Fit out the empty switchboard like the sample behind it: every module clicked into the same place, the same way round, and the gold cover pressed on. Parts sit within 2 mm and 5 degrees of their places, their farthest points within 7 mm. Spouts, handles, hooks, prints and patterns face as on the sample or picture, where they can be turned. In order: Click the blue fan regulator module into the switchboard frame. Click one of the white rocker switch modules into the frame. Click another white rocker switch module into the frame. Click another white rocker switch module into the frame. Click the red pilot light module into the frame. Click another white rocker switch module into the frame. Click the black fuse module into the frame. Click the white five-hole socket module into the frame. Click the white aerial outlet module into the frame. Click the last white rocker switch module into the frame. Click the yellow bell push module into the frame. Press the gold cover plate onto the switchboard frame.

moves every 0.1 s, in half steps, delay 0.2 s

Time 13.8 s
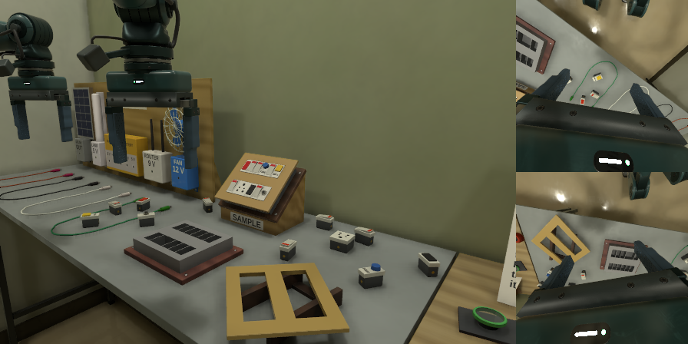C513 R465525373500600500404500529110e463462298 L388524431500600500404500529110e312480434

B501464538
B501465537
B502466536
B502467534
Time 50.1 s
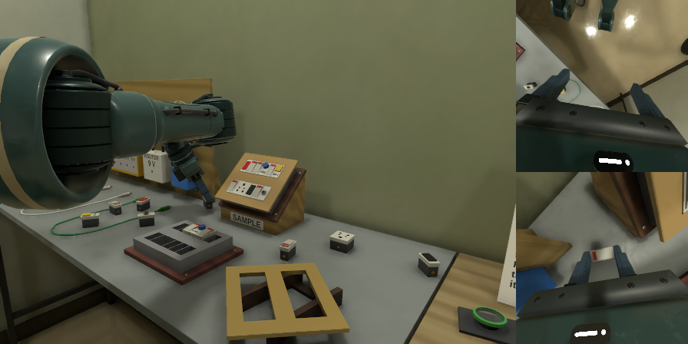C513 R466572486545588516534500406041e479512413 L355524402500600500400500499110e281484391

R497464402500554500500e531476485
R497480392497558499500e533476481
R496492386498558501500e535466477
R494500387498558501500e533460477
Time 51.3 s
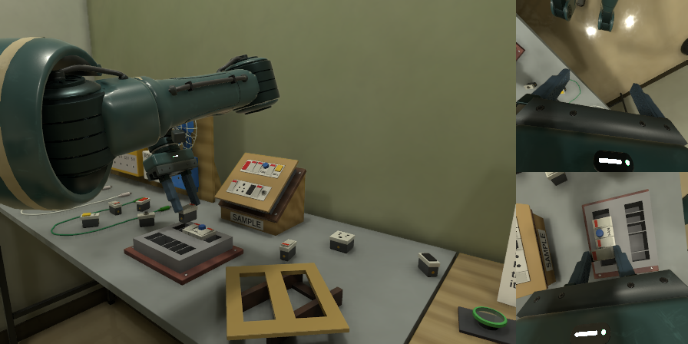C513 R462563430538588470438500422041e498496401 L355524402500600500400500499110e281484391

hold
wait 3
R499506498
R499514498
R500518500
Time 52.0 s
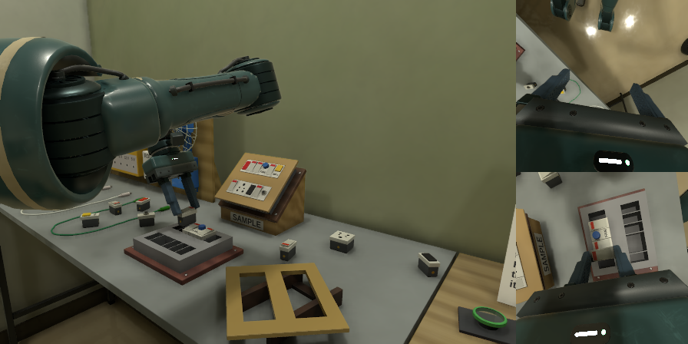C513 R462563429537588470436500423041e499497400 L355524402500600500400500499110e281484391

R498516501
R500516500
R500514500
hold
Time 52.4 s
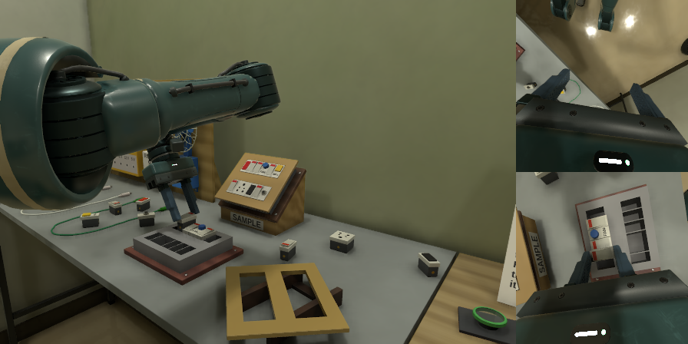C513 R462567429537588469436500423041e498498401 L355524402500600500400500499110e281484391

R502504499
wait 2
R500512500
R500524500
R499530498498500501500
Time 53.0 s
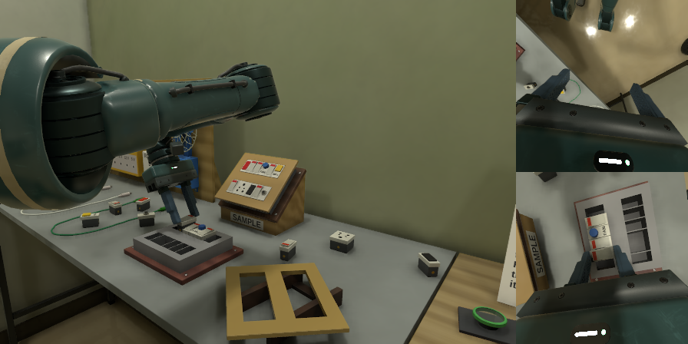C513 R462568429537588470436500423041e498499401 L355524402500600500400500499110e281484391

R501530497
R501538497
R500536496
R500540496
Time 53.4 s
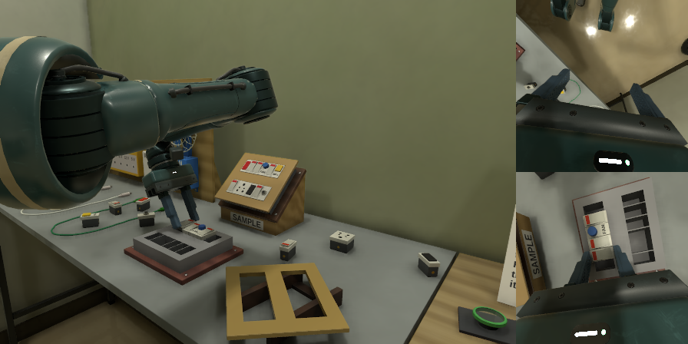C513 R462572429538587469436500423041e497501402 L355524402500600500400500499110e281484391

R500538496
R501520497
R502500499
R502496499
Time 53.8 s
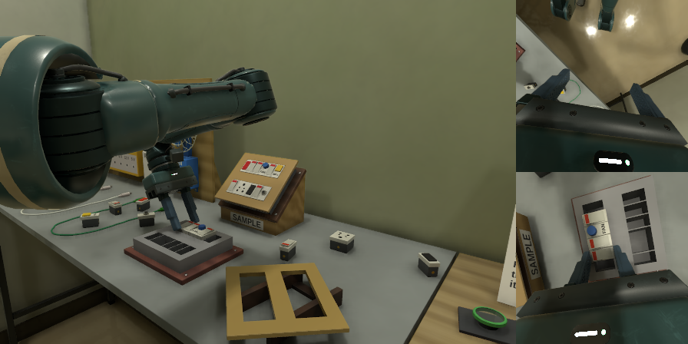C513 R462572429538587469436500423041e497502402 L355524401500600501400500499110e281484391

R500494500
Re497492502
hold
hold
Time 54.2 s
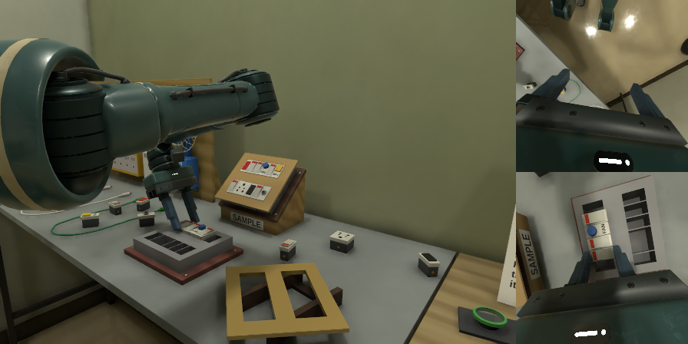C513 R462572429537588469436500423041e498502402 L355524402500600500400500499110e281484391

R500500500500500500500
hold
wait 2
R500500500500500500510
R500500500500500500508
